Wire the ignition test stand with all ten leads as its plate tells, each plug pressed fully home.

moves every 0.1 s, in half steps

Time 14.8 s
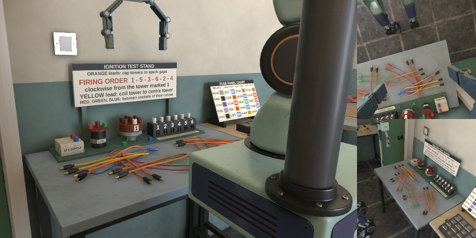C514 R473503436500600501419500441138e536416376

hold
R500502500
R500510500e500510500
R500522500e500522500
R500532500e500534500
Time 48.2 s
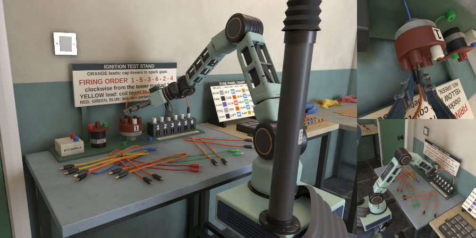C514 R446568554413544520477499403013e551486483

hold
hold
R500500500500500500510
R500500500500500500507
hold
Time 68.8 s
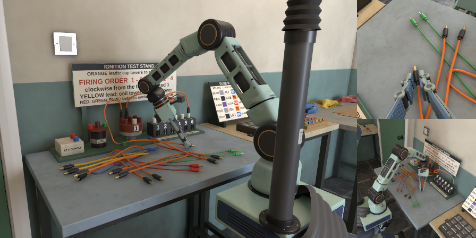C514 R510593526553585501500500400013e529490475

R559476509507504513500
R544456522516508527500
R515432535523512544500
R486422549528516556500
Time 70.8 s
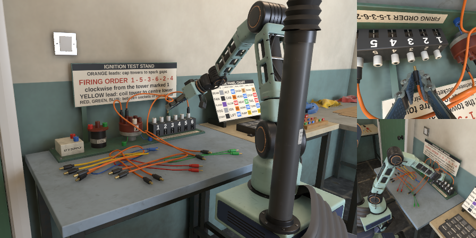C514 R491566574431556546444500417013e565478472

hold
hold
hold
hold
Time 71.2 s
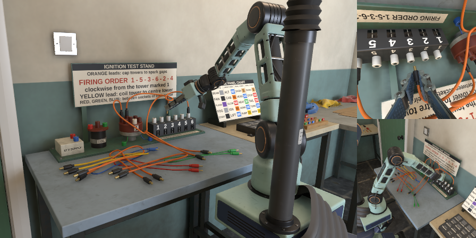C514 R491566574431555546444500417013e565478473

R504504500502500498500
R508508503504500496500
R506510502504500496500
R502510500
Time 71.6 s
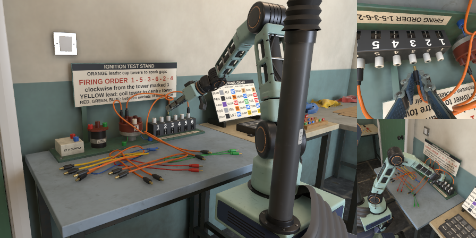C514 R492567574432556548444503417013e565478473

R500512500502500498500
R502512500500500498500
R504510498
R506506496
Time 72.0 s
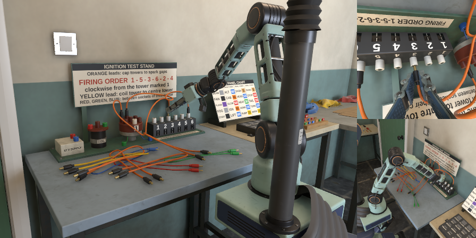C514 R492569574432556548445504417013e565479474

R502508496
R494504498
R492504501
R494504506
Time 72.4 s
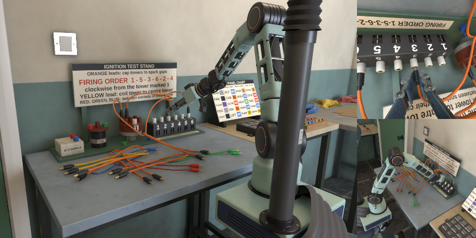C514 R492570574433557548444504417013e565479474

R497504508
R501504508500500500500
R500506504
R500508502
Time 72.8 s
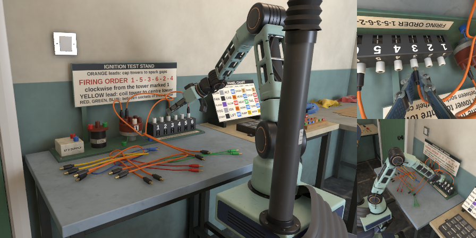C514 R492570574433557547445504417013e565479474

R498508502
R498508502498500498500
hold
hold
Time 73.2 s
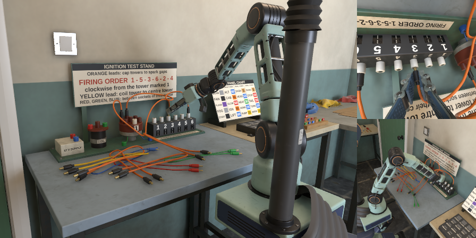C514 R492570574433557547445504417013e565479474

hold
R498514502
R498518502498500498500
R498522504
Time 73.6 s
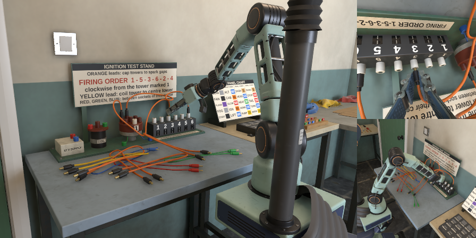C514 R492571574433557547445504417013e565479474

R498524502496500496500
R498528502
R498534502
R498538502
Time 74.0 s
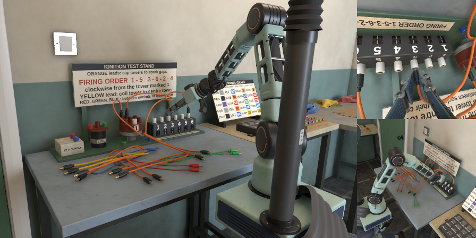C514 R492571574433557547445505417013e565479475

R498542502
R500548502
R500548502
R502544502
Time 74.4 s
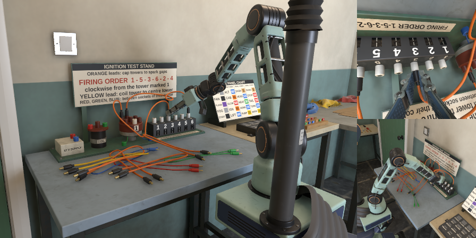C514 R492573574432556547445504417013e565480477

R502548502
R502552502494502494500
R502558502
R498506506498500498500
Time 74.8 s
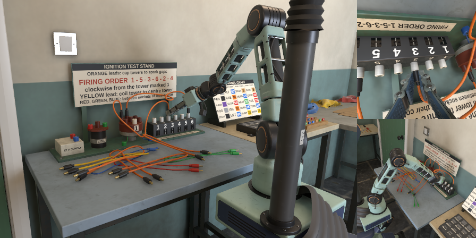C514 R492573574431554548445504417013e565480477

hold
hold
R498506504
hold
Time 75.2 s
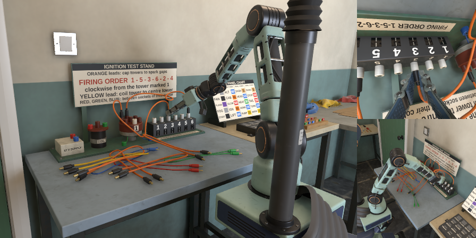C514 R492573574431556547446504416013e565480476

hold
R498502504
R498498504
R498496504
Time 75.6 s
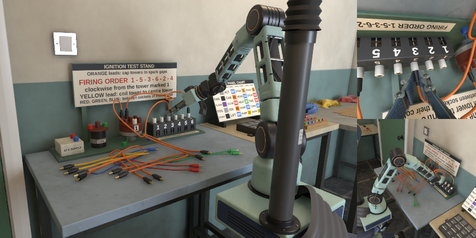C514 R492573574432556547445504416013e565480476

hold
hold
R500500500500500500500
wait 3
R500500500500500500510
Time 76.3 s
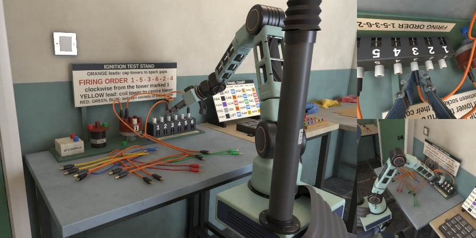C514 R492573574432556547445504416013e565480476

R500500500500500500507
hold
hold
R504494496
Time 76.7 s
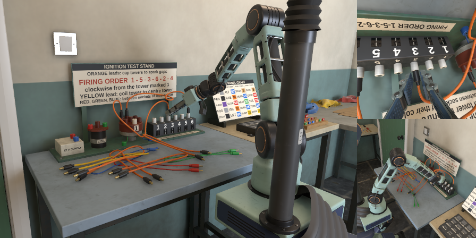C514 R492572574432556547445504416020e565480476

R517480489502500500500
R530470474496500496503
R540470449485500485500
R542480431474502474500
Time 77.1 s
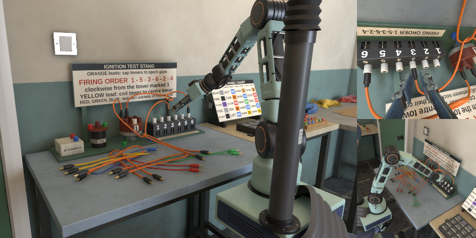C514 R499566566436564543445502416020e566476467

R534494428467502465500e481482438
R527508434465504461500e475492462
R526512428461504455500
R531512416456506448500
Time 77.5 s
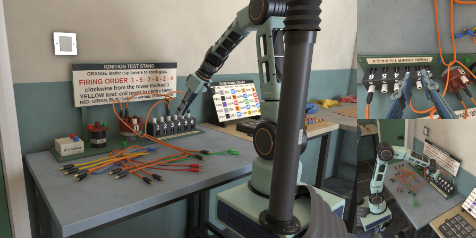C514 R504567551459588524443496418023e562473457

R535514407450508442500
R536516399449510436500
R528518398451510436500
R515526391451508436500
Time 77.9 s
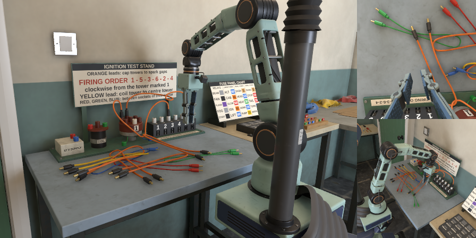C514 R511570529502600491435495424023e554475461

R501536392455506438500
R488542403462506449500
R482540420471504460500
R484530447480502474500
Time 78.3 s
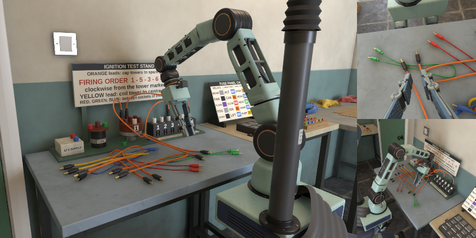C514 R508579510535588467431500427023e539483471

R487520467489502485500
R495508486
R498502496498500500500
hold
